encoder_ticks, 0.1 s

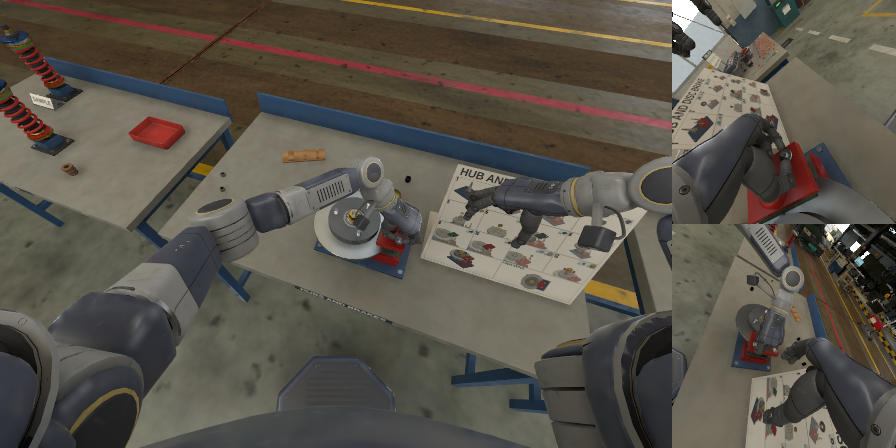R joints 94 66 -75 114 91 -80 -30, 380 -310 312, 0 0 -100, 70 71 0, 82, tips 15 -2 125, 24 95 126, 6 95 126, -10 40 66, -22 39 59. L joints -9 60 -72 45 94 -62 -71, 450 -171 130, -1 -5 -100, 35 94 -5, 7, tips 17 -30 107, 18 -61 108, 7 -44 65, -10 -42 58, -22 -41 53. Torso joints 728. Base. Head 0 57. Camera 103 -2 756, 54 0 -84, 0 -100 0
3113,2798,1194,3340,3085,1136,1706,82,15,-2,125,24,95,126,6,95,126,-10,40,66,-22,39,59,1943,2728,1226,2562,3121,1343,1243,7,17,-30,107,18,-61,108,7,-44,65,-10,-42,58,-22,-41,53,728,0,0,2048,2049,2699

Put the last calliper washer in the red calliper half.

3113,2798,1194,3340,3085,1136,1706,82,15,-3,125,24,95,126,6,95,126,-10,40,66,-21,39,59,1942,2721,1227,2557,3119,1347,1236,0,16,-32,105,18,-57,106,7,-44,65,-10,-43,58,-21,-41,53,728,0,0,2048,2049,2699
